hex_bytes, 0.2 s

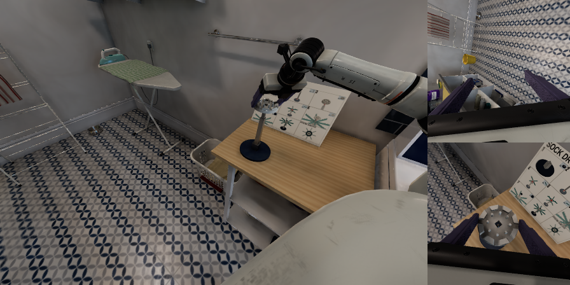R 218 305 584, -5 81 59, 100 0 9, 99. L -621 274 -97, -52 71 47, 75 65 -14, 128. Base. Camera 483, 0 67 74, 100 0 0

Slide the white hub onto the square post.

7AE7FE8698008008004DB800800800800800800000800800800
